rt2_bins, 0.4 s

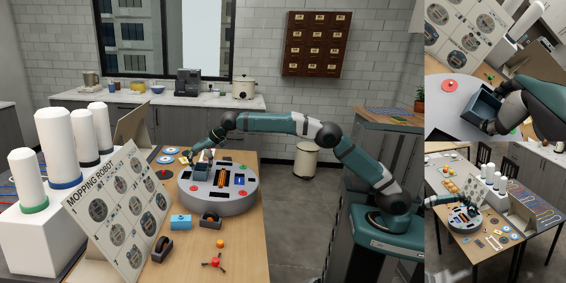R 130 -728 982, -1 0 -100, 8 -100 0, 53, tips 16 12 124, 24 78 125, 6 81 126. Base. Camera 1060 -363 1495, -88 -30 -37, -33 94 2

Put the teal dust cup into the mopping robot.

0 128 128 125 128 128 128 155 128 128 128 128 128 128 128 128 128 128 128 128
